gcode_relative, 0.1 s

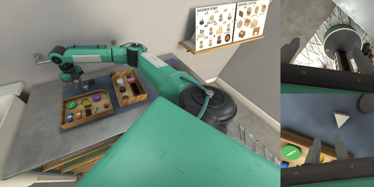R 691 -173 87, 0 0 -100, 13 -99 0, 27. L 447 306 345, 0 0 -100, 0 -100 0, 110. Base. Head -50 50. Camera 91 -69 566, 42 -48 -77, -76 -64 -1

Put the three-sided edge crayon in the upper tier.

T1 G91 G1 X7.9 Y-10.0 Z1.0 A0.3 B0.3 C2.4 S27.3
